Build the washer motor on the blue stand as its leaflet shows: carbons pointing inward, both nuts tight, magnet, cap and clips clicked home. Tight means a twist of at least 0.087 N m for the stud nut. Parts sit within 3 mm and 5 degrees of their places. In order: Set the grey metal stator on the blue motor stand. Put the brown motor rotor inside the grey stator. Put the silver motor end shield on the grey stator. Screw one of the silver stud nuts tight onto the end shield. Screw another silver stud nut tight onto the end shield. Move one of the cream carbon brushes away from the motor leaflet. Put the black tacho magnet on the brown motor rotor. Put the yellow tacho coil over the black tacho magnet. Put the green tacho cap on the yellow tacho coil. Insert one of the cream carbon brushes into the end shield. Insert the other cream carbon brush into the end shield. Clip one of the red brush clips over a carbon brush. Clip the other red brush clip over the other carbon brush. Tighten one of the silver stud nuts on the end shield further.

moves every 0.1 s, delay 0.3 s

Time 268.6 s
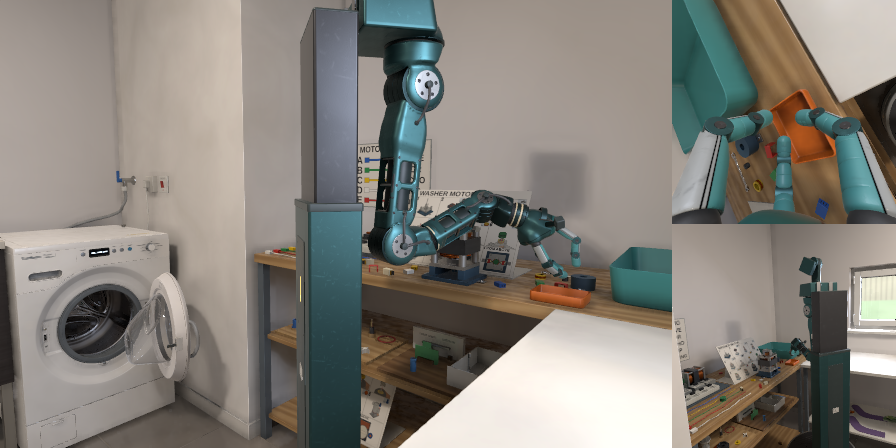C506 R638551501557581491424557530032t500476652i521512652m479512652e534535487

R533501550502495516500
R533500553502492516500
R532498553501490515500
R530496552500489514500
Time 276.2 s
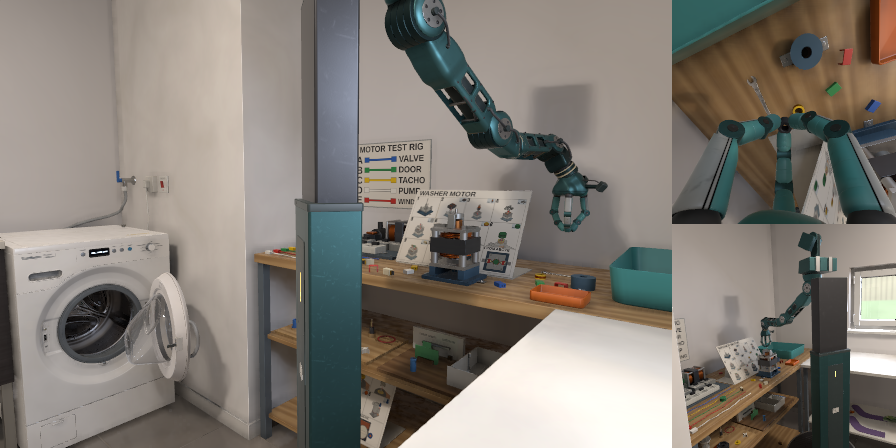C506 R671533561500600500400500503012t500487652i513508652m488507652e598467526

R476494505496499504500i492493496
R462491508494499507500i492493495
R452488508493499509500i491493495m508495496
R446485509493497509500t500509496i490492494m509494495
R444483509494496508500t500510495i488491493m511493494
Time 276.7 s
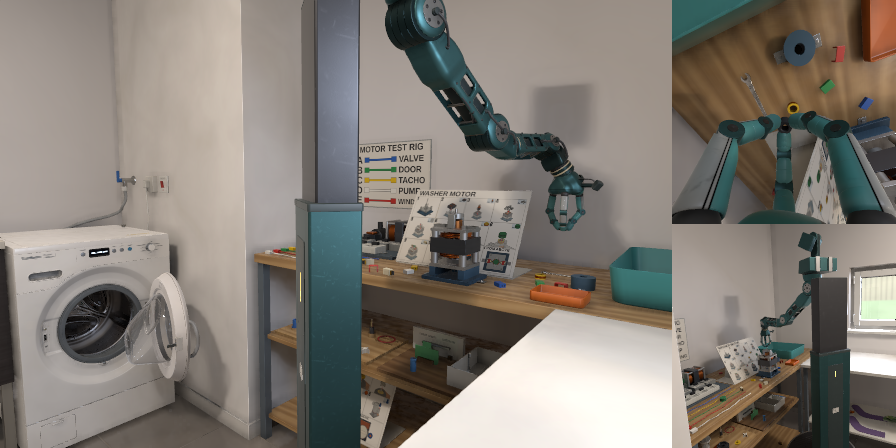C506 R666532562497600498400497503012t500487652i513508652m488507652e596469527

R444482508496494507500t500511495i488491493m511493494
R445481508497493506500i488491493m511493494
R445480507498491504500i488491493m511493494
R445479506500490503500i488491493m511493494
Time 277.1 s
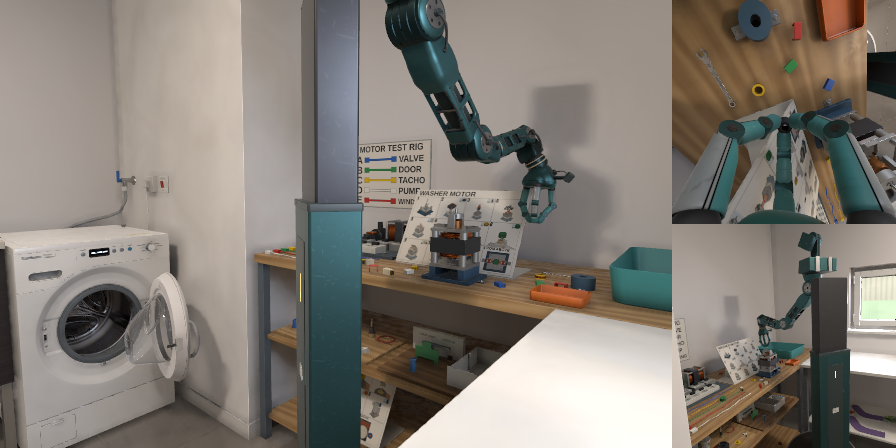C506 R645526565487598488401487500011t500487652i513508652m488507652e586476529

R446479503501489502500i488491493m511493494
R450480501502489501500i488491493m511493494
R456482499503488499500i488491493m511493494
R461483499505488498500i488491493m511493494
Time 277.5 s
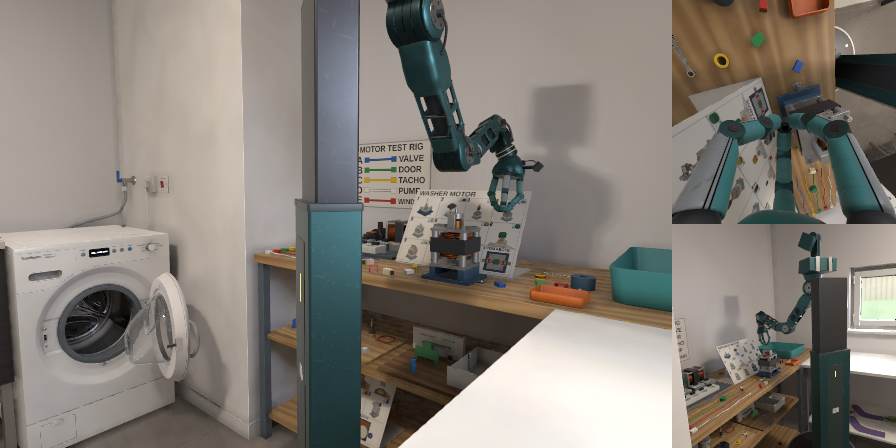C506 R622518568484597485402482488011t500487652i513507652m488507652e574483528

R467484499506489497500i488491493m511493494
R473484500506489496500i488491493m511493494
R478487500506490496500i488491493m511493494
R481490500506491496500i488491493m511493494
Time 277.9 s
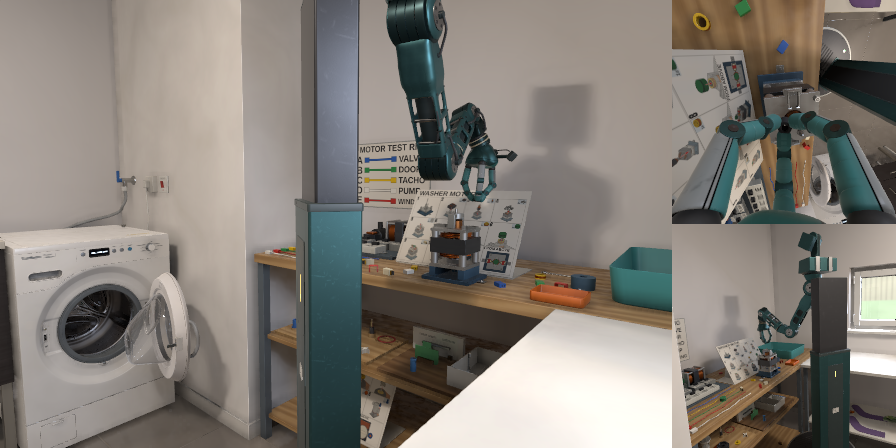C506 R603510567488598487405485471011t500487652i513507652m488507652e564488524

R485495500505493496500t500509495i490492494m509494495
R488500500504494497500t500507496i492493495m507495496
R492507499503496498500i492493495
R496513500502498499500i492493495
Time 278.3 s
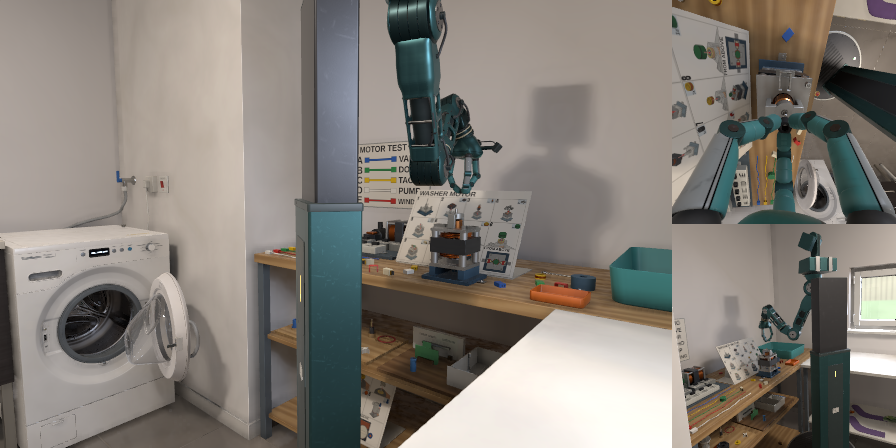C506 R594505567496600495410494457011t500487652i513508652m488507652e558491520

R498518500i492493495
R499519499i492493495
R499513499i492493495
Ri492493495
